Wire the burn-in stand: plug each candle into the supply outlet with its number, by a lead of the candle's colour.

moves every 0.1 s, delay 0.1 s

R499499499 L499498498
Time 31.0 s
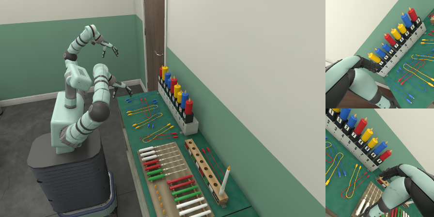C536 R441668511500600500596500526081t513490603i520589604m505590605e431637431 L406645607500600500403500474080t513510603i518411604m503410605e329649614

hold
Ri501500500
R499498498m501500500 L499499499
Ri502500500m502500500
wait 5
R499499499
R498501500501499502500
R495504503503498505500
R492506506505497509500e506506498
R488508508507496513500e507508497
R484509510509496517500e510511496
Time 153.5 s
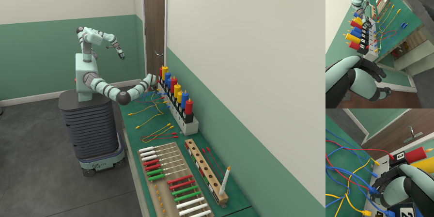C536 R485728619520598501501499600007t512529604i520548605m505549604e436689534 L399706739514598514431500572021t513477604i520444606m505443605e307645750

R503500522500483499500t502517494i498491497m500492497
R504505521499483499500t502519493i497490496m499491496
R506508519499486499500
R509508515500490499500i498491496m499492496
R510505510500495500500t503517494
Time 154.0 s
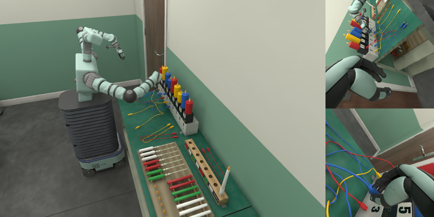C536 R489731631519598506471500596007t511529604i519547605m505549604e444694549 L399706739514598514431500572021t513477604i520444606m505443605e307645749

R508502505500498500500
Rt503516494i499492497m500493497
Rt502513496i499494498m500495498
Rt501511497i499495498m500496498
Rt501510497
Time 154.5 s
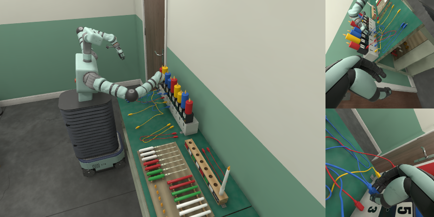C536 R492732633519598507468500595007t512528604i520547605m506549605e446696554 L399706739514598514431500572021t513477604i520444606m505443605e307645749

R501499499t501509497i499495498m499496498
R505498501500501500500
R508497504500502500500t502510497
R509498505499502500500t502512496m500495498
R509498504t502514496i498494498m500494498
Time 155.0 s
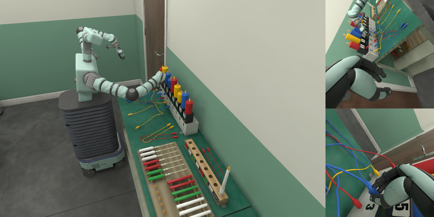C536 R495732634519598506470500595008t512528604i520547605m505549604e447696556 L399706739514598514431500572021t513477604i520444606m505443605e307645749

R507498503500501500500t502514495m500494497
R505498502t502515495i498492497m499493497
R504499501t502516495
R503499500
R503498500500498500500
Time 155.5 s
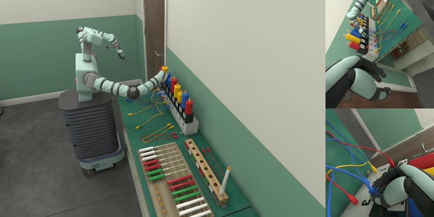C536 R498732636518598505471500596007t512529604i519548605m505549605e448695561 L399706739514598514431500572021t513477604i520444606m505443605e307645749

R504498500501496500500t502518493i498490496m500492496
R503499500501497499500t502521492i498489496m500491496 L500499500
Rt501523490i498488495m499490495
R501499500500500500500
Ri498487494
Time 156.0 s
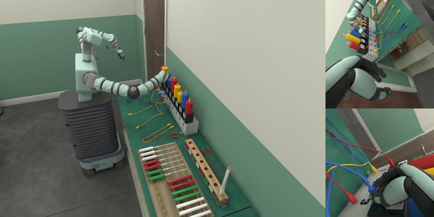C536 R499732636519598506467500594007t514529604i520548605m505548604e449696562 L399706739514598514431500572021t513477604i520444606m505443605e308645750

Rt499520492i498489495m500492496
R497499498t499516494i498490496m500493497
R493499497t498514495i498492497m500494498
R489499496t498510497i499494498m500496499
R487498495t499507498i499496499m500497499e497497489
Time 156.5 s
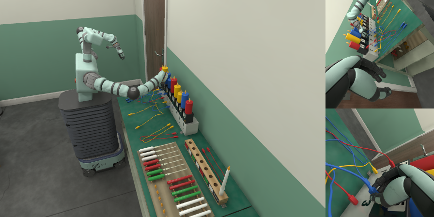C536 R497732635519598506467500594007t512529604i520548605m505549605e448696561 L399706739514598514431500572021t513477604i520444606m505443605e308645750

R487498495t500506498m500497498
R489498495t500505498i499497499m500498498
R493498497m500498499
Rt501507498m500497499
Rt502511497i499495498m500495498
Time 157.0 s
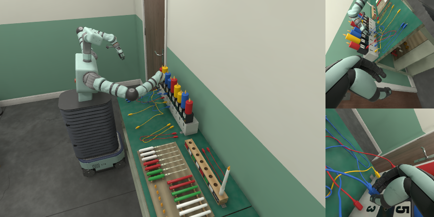C536 R493732633519598506467500594009t511527604i520547605m505550605e447695555 L399706739514598514431500572021t513477604i520444606m505443605e307645750

Rt502515495i499493497m500493496
Rt502515495m499493497
R503499501499501502500
R511500504498502504500t502516495
R514499506499503504500m500493497
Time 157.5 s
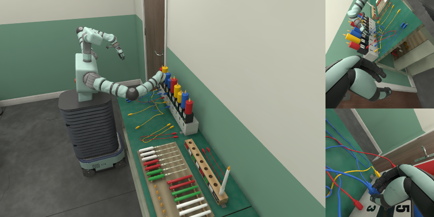C536 R494732634516599505468500595007t511528604i520547605m505549605e447695556 L399706739514598514431500572021t513477604i520444606m505443605e307645750

R509499504t503517494i498493497
R505498502t503519493i498491497m500491496
R503498500t503516494i498492497m499492496
R502498499500499499500
R503498500500496499500
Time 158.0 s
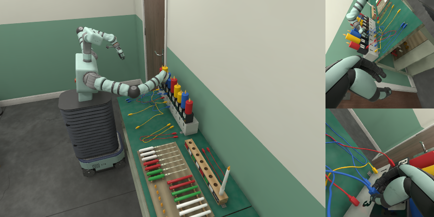C536 R498732636514599504470500595007t511529604i520547605m505549605e449694563 L399706739514598514431500572021t513477604i520444606m505443605e307645749

R503498500500496499500t502517494
R502498500500498499500t502519493i498490496m500491496
Rt502521491i498489495m500490495
Rt502522491i498488495m499489495
Rt501522491
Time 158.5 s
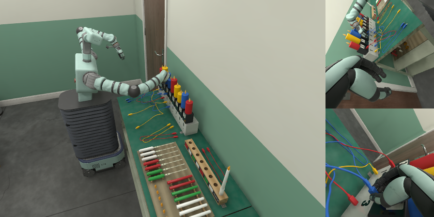C536 R499732636514599505465500594007t513529604i519547605m506549604e449694565 L399706739514598514431500572021t513477604i520444606m505443605e308645750

R500499499t501521491i498489495m499490495
R497499498t500519493i498490496m500491496
R494499496t500517494i498491497m500492496
R489498495t501513496i499493498m499494497
R486498495t501509497i499496498m499496498
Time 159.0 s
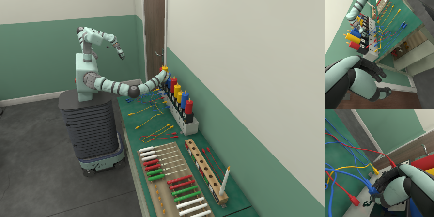C536 R497732635515599505465501594007t511528604i520547605m506549605e449694563 L399706739514598514431500572021t513477604i520444606m505443605e308645750

R487498495t501508498i499497499m499497499
R490498496t501506498
R494499497t501507498
R498499499t501508498m500496498
Rt501509498
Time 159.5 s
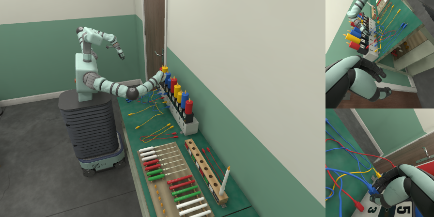C536 R492732633515599505466501594008t512528604i519548605m505549605e447695557 L399706739514598514431500572021t513477604i520444606m505443605e307645750

Rt501510497i499495498
Rm500496498
R503498501502503496500t501509497
R507498502503505493500
R508499502503505492500
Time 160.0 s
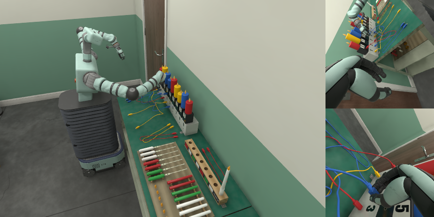C536 R494732634519598506468500595008t512528604i519547605m505549605e447695557 L399706739514598514431500572021t513477604i520444606m505443605e307645749

R508499502502505493500t501511497m500495498
R506498502501503496500t501513496i499494498
R504498502501501498500t501515495i499493497m499493497
R503499501t501516495i499492497
R503499501m499492496
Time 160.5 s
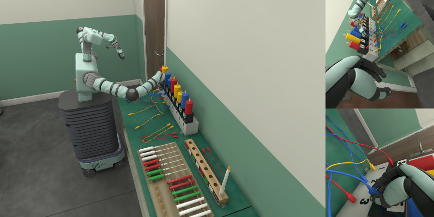C536 R498732636527596507474500596007t511528604i519547605m505549605e447696556 L399706739514598514431500572021t513477604i520444606m505443605e307645750

R503498500500498500500t502517494
R504499500500496500500t502519493i498491497m499491496
Rt502521492i498490496
R502499500500499500500t501523490i498488495m499490495
hold
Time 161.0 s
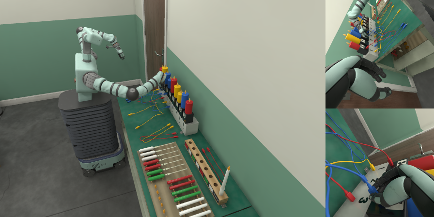C536 R499732636526596508470500595007t514529604i520548605m505548604e447697558 L399706739514598514431500572021t513477604i520444606m505443605e308645750

hold
R500499499t500527487i496485493m500488493
R499499498t503538477i494479489m499482489
R500498499t504539475i495478488m499481488
R502498500500499500500t505540475i495477488
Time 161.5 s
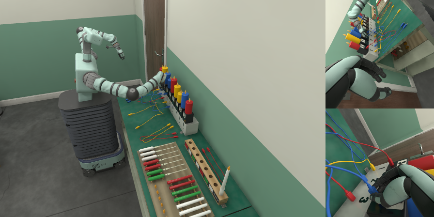C536 R499732635526596508470500595006t513529604i520547605m506548604e447696558 L399706739514598514431500572021t513477604i520444606m505443605e308645750

R503499500500497499500m498480488
R505499500500495499500
R506499501500494500500
R507499501500495500500
R508500501500497500500
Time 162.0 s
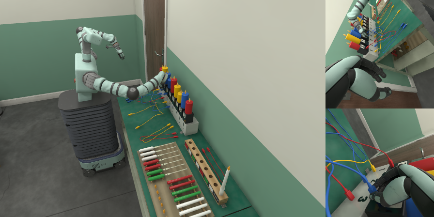C536 R500732636526596510463500593005t515530604i520548606m505547604e448697561 L398706739514598514431500572021t513477604i520444606m505443605e308645750

R509500501t505541473i495477488
R508500501500499499500
hold
hold
R504500500
Rt501532482i496482492m499485492
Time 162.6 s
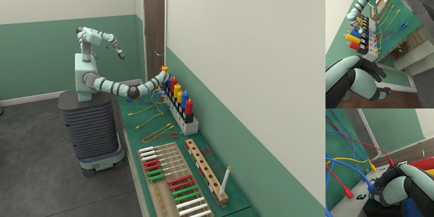C536 R502732636526596511460500592005t517530604i520548606m505548604e449697564 L398706739514598514431500572021t513477604i520444606m505443605e308645750

R503499500t500512496i499494498m500495498
R501499500500500500500t500499500i499500500m500501500
R499499500t500499500i498501500
R498499500t499499500i499502500m500502500
Rt499499499i499503499m500503500
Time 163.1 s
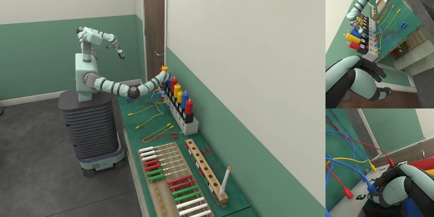C536 R502732636526596511460500592010t517527605i521550606m505549604e449696563 L399706739514598514431500572021t513477604i520444606m505443605e308645750

R498498499t499496499i499506499m500506500
Rt497496500i500505500m500507501
Rt496497500i500503500
Rm500501501
Rt498500500i500499500
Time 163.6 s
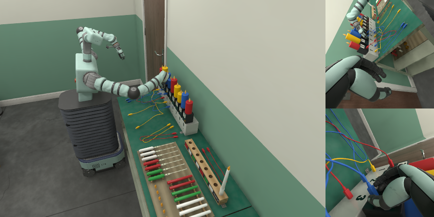C536 R501732636526596511460500592020t514523604i520555605m506556605e449696563 L399706739514598514431500572021t513477604i520444606m505443605e307645750

hold
R499499498
hold
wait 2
R493499497500496500500
R488500494500491501500
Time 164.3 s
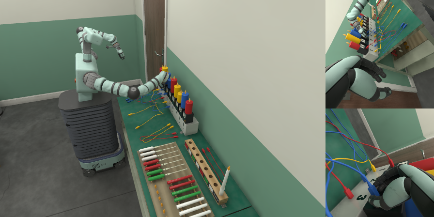C536 R501732636526596511459500591019t513523604i520555606m505555605e448697562 L399706739514598514431500572021t513477604i520444606m505443605e307645749

R486500492500490501500
R487500493500490501500
R492500495
R497499498500498500500
hold
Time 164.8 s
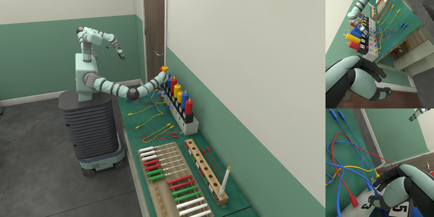C536 R496733633523596514446500584019t513523604i520555606m505555605e448697560 L399706739514598514431500572021t513477604i520444606m505443605e307645749

Rt500502500i500496500m500497500
Rt500504500i500494500m500495500
Rt500504500i500494500m500494500
Rt500504500i500494499m500494499
Rt500504500i500493499m500494499
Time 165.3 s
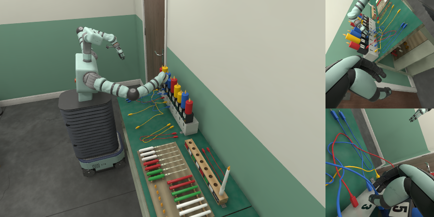C536 R496733633523596514446500584011t513526604i520550606m505551606e448697560 L399706739514598514431500572021t513477604i520444606m505443605e307645750

R499499499t499504500i500494500m500495500
Rt499504500i499494500m500501500
Rt500504500i499493499m500501500
Ri499493498
R501500499t501508497i498493497m499494498
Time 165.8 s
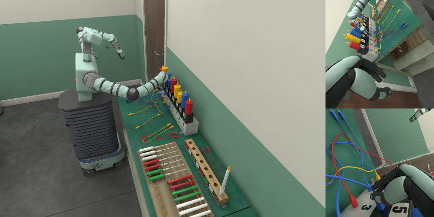C536 R495732633523596514446500584002t513531605i521544606m506548605e448697560 L399706739514598514431500572021t513477604i520444606m505443605e307645750

R502501500t502517493i496489496m499489496
R502500500t503523489i495487494m499486494
R503500500
R504500500
R503500500t501523489i495489495m496486493
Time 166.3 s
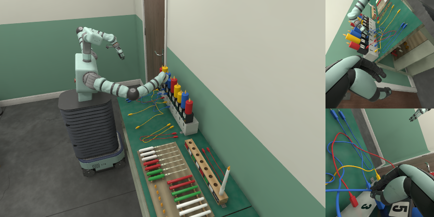C536 R496733634523596515446500584000t515533604i521540605m508546606e448698561 L398706739514598514431500572021t513477604i520444606m505443605e308645750

R503500500m496486493
hold
Ri497485494
hold
R503499500
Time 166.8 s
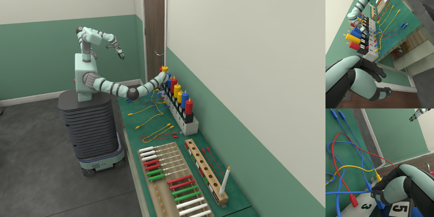C536 R496733634523596515446500584000t514534604i518542605m507546606e448698561 L398706738514598514431500572021t513477604i520444606m505443605e308645750

R500499499
R497499498
R497499498
hold
hold
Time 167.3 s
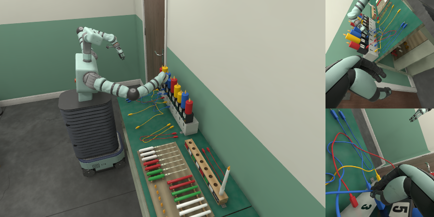C536 R496733634523596514446500584000t515534604i520542606m507545606e448698560 L399706739514598514431500572021t513477604i520444606m505443605e308645750

Rt501522490i496486494
R498499499t500515493i498492496m498492495
Rt499501498i500504499m499502498
R498499499t498491500i501514501m499509499
Rt498490500i500514499m500510500
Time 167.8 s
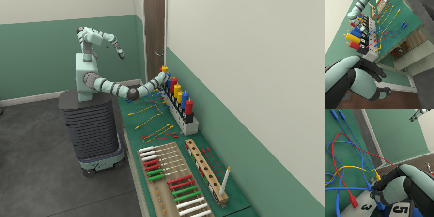C536 R495733634523596514446500584003t514531603i520546606m506548604e448698560 L399706739514598514431500572021t513477604i520444606m505443605e307645749

Rt499490501i500512499m500509501
Rt499495501i499504500m500504501
Rt500499500m500501500
Rt500501500i500499500
hold
R499497499t500499500
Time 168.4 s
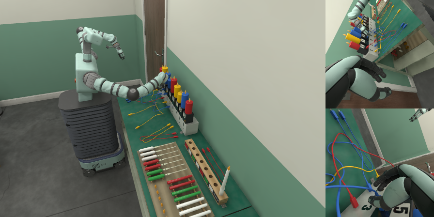C536 R495733634523596514446500584020t513523604i520556605m506556605e448698560 L399706739514598514431500572021t513477604i520444606m505443605e307645750

R498494499
R496491498i500501500
R492485494500501500500
R488480491500504500500e497488484
R488483486500509501500
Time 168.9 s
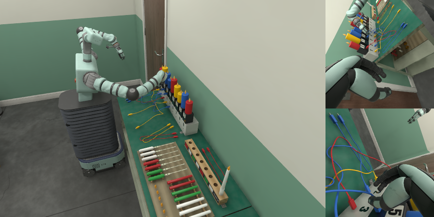C536 R493728632523596514447500585021t512522604i520556605m506556605e447696558 L399706739514598514431500572021t513477604i520444606m505443605e307645749

R489489482500512501500
R491495480501515501500
R493499479501517501500
R493502480500518501500
R493503480500518500500
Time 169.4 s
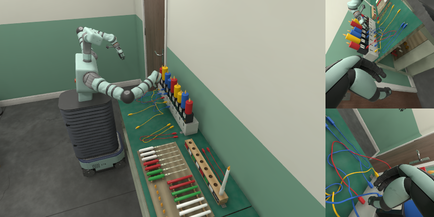C536 R488725622525597508472499596021t512522604i520556605m506556605e441691543 L399706739514598514431500572021t513477604i520444606m505443605e307645750

R493503479501518500500
R493503479501518501500
R493503480501518501500
R493503480501518500500
R494503480500517500500
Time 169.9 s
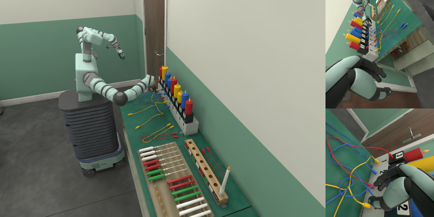C536 R485727611526597500507498600021t512522604i520556605m506556605e432687530 L399706739514598514431500572021t513477604i520444606m505443605e307645750

R494504480500517501500
R493504479501518501500
R493503479501518500500
R493503480500518500500
R493503480500518500500
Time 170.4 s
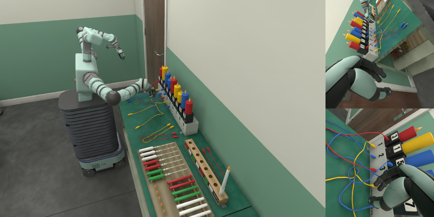C536 R481730599524597493540497592021t512522604i520556605m506556605e423680521 L399706739514598514431500572021t513477604i520444606m505443605e308645750

R494503480501518500500
R494502480501518500500
R493503480501518500500
R493503480501518500500
R494503480500518500500
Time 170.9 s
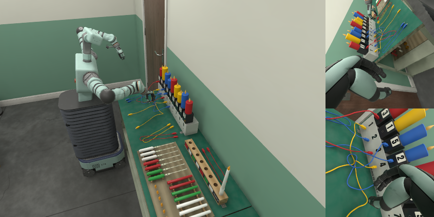C536 R478733588521597487569495573021t512522604i520556605m506556605e416673517 L399706739514598514431500572021t513477604i520444606m505443605e308645750

R494503480500518500500
R493504480501518500500
R493503479501518500500
R493503479500518499500
R494503480500518499500
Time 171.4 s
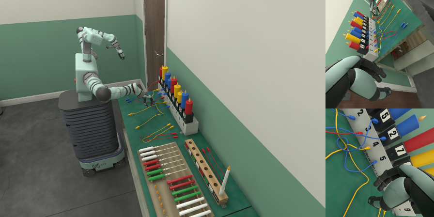C536 R475735577515597482589494545021t512522604i520556605m506556605e411668515 L399706739514598514431500572021t513477604i520444606m505443605e308645750

R494503480500518500500
R493504479501519500500
R493503479501518500500
R494503480500518499500
R494503480500518499500
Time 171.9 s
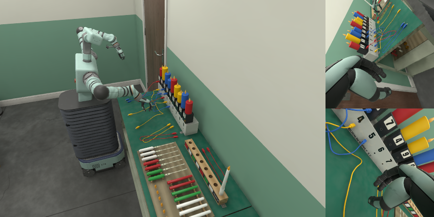C536 R471738566509597479599493512021t512522604i520556605m506556605e408665515 L399706739514598514431500572021t513477604i520444606m505443605e308645750

R493503479500518500500
R493503479500518500500
R494503480500518499500
R494503480500518499500
R494504479500518500500
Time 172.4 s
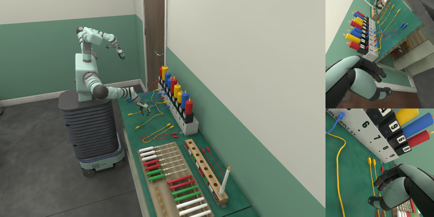C536 R468740555503597477597492477021t512522604i520556605m506556605e407664514 L399706739514598514431500572021t513477604i520444606m505443605e308645750

R494503479500518500500
R493503479499518499500
R493503479499518499500
R494503480500518499500
R494503479500518499500
